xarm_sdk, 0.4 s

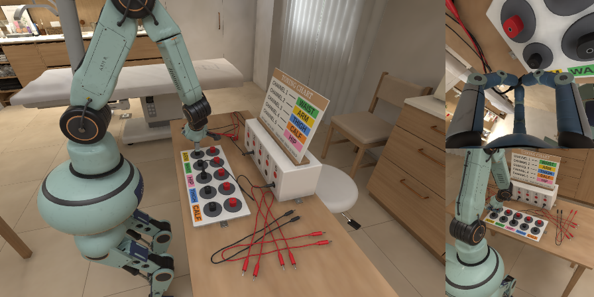R 305 131 74, -1 54 -84, -90 -37 -23, 11, tips 0 -12 133, 12 6 131, -13 7 132. Base. Camera 232 -704 612, 18 80 -57, 97 -24 -2
arm.set_servo_cartesian([304.7, 130.6, 74.2, -164.7, 29.5, -59.8])
arm.set_gripper_position(63)
arm.move_thumb(0.0, -11.8, 132.7)
arm.move_index(12.0, 5.8, 130.9)
arm.move_middle(-12.9, 6.7, 132.5)
base.move(0.0, 0.0, 0.0)

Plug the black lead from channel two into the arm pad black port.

arm.set_servo_cartesian([311.1, 129.9, 61.5, -164.6, 29.6, -59.8])
arm.set_gripper_position(0)
arm.move_thumb(0.0, -9.2, 131.0)
arm.move_index(11.5, 5.5, 131.1)
arm.move_middle(-10.3, 4.7, 130.9)
base.move(0.2, 0.0, 0.0)
